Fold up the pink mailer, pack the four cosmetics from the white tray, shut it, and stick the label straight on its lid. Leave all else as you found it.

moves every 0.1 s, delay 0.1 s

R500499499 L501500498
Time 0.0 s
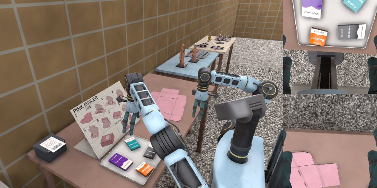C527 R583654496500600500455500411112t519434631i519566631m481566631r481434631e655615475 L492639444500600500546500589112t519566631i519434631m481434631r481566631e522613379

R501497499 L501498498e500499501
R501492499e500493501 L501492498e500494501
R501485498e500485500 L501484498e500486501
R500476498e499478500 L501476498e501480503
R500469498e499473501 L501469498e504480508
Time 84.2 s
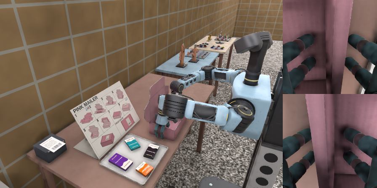C527 R558691542503600507451508413046t519468631i519531631m481532630r481469631e618630583 L529691490496600494453493412059t519539631i519464631m481464631r481537631e535604424

Li500495500
Ri500502500r500498500 Lr500502500
L501498499m500499500
R501488500498500501500 L501488499502500499500
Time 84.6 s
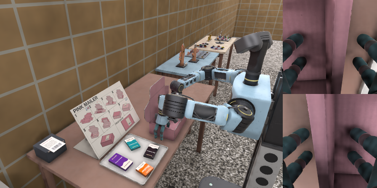C527 R558691542503600507451508413053t519465631i519534631m481534631r481465631e618630583 L529691490496600494453493412070t519543631i519457632m481457631r481543631e535604424

R501472500495499503500 L500473499505500497500
R502454501491499505500 L500454497508501495500
R503441502488498506500 L499439495511502493500
R509441510488487509500 L492440481510510494500
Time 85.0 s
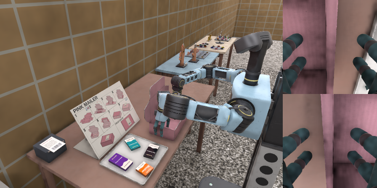C527 R558681543500600501452501412053t519465631i519535631m481534631r481465631e620628585 L529681490500600500452500412071t519543631i519456632m481457631r481543631e536602419

R515449521490471512500 L482454462506521497500
R521462532493456515500 L472472445501531500500
R525474538495447517500 L467486436497536502500
R527481541497443518500e561497517 L461494434496533503500e514510460
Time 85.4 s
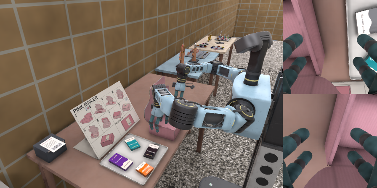C527 R563665551487598486491485402053t519465631i519535631m481534631r481465631e637624593 L521666476503600506430506429071t519544631i519456632m481457631r481543631e540601399

R527485543498441519500e558497512 L456499435495527503500e514509466
R522484544498441519500e548497507 L449503439496516503500
R514483546498441519500e532500503 L443506444496504502500
R494481544499450516500e502500500 L438509451497491502500
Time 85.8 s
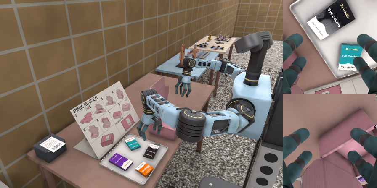C527 R570659565480594472556487418053t519465631i519535631m481534631r481465631e654624596 L505667456501600502416502446071t519544631i519456632m481457631r481543631e544604390

R471479539499464512500e472499497 L433512456498481501500
R456480530500478507500e454497494 L433517459498474501500
R453483521e449495491 L436524459499472501500
R464488512 L453529462499476502500
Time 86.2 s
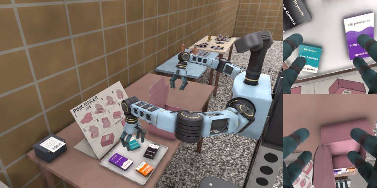C527 R559653576481591464580493441053t519465631i519535631m481534631r481465631e644623595 L484672443502600501431502428071t519544631i519456632m481457631r481543631e541607393

L475532469499483502500
L492527478499490502500
hold
hold
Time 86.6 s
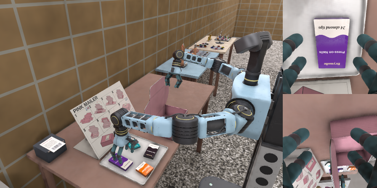C527 R554651577481591464581494442053t519465631i519535631m481534631r481465631e639622594 L477680435500600501442501418071t519544631i519456632m481457631r481543631e541610394

R500500500
hold
hold
hold
hold
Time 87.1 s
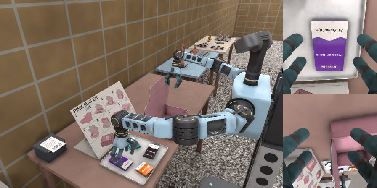C527 R554651577481592465581494442053t519465631i519535631m481534631r481465631e639622594 L477681435500600500443500418071t519544631i519456632m481457631r481543631e541610394

R502499500
L501500499
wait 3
L494510506500499500500
L487521511
L486530512
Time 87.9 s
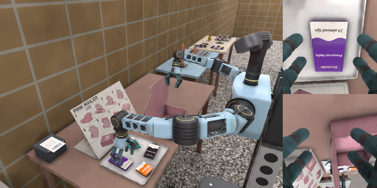C527 R554651577481592465581494442053t519465631i519535631m481534631r481465631e639622594 L476683435500600500443500418071t519544631i519456632m481457631r481543631e539611396

L490531508
L496522504
hold
hold
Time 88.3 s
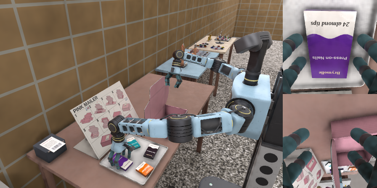C527 R554651578481592465581494442053t519465631i519535631m481534631r481465631e639622594 L473692438501600500444500417071t519544631i519456632m481457631r481543631e537615401

L501500500
hold
hold
Lt500495500i500504499m500506500r500495500
hold
